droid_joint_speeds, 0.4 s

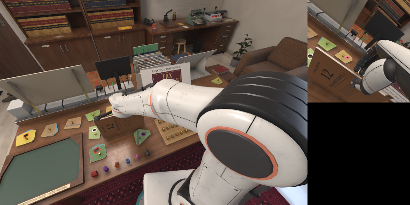R joints -39 1 130 -71 17 76, 503 321 207, 13 5 -99, 93 34 14, 20, tips 21 46 176, 30 87 178, 6 87 178, -18 88 173, -40 91 155. Torso joints 504. Base. Camera 20 151 808, 68 -5 -73, -8 -100 0

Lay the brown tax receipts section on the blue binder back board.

[0.00, 0.05, 0.02, -0.23, -0.02, 0.25, 0.86, 0.000, 0.000, 0.000, 0.000, 0.000, 0.000, 0.000, 0.000, 0.000, 0.000, 0.000, 0.000, 0.000, 0.000, 0.000, 0.000, 0.000, 0.000, 0.000]
